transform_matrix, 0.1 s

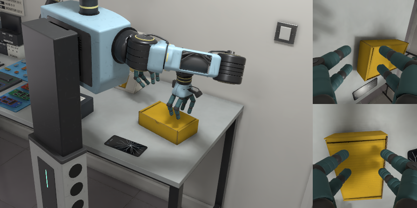R 365 -172 124, -3 0 -100, -100 1 3, 50, tips 19 -33 131, 19 33 131, -19 32 131, -19 -33 131. L 444 81 136, 7 -54 -84, 16 -83 54, 44, tips 19 30 131, 19 -30 131, -19 -30 131, -19 30 131. Base. Camera -771 -1086 986, 64 59 -50, 70 -72 5
right matrix: -0.007 -1.000 -0.029 0.365 -1.000 0.007 0.004 -0.172 -0.003 0.029 -1.000 0.124; gripper: 0.050; thumb: 0.019 -0.033 0.131; index: 0.019 0.033 0.131; middle: -0.019 0.032 0.131; ring: -0.019 -0.033 0.131
left matrix: 0.985 0.157 0.073 0.444 0.172 -0.825 -0.538 0.081 -0.024 0.542 -0.840 0.136; gripper: 0.044; thumb: 0.019 0.030 0.131; index: 0.019 -0.030 0.131; middle: -0.019 -0.030 0.131; ring: -0.019 0.030 0.131
base: 0.000 0.000 0.000

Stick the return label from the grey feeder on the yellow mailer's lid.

right matrix: -0.011 -1.000 -0.024 0.367 -1.000 0.011 0.001 -0.177 -0.001 0.024 -1.000 0.125; thumb: 0.019 -0.034 0.131; middle: -0.019 0.033 0.131
left matrix: 0.984 0.158 0.079 0.440 0.176 -0.819 -0.547 0.086 -0.022 0.552 -0.834 0.136; middle: -0.019 -0.031 0.131
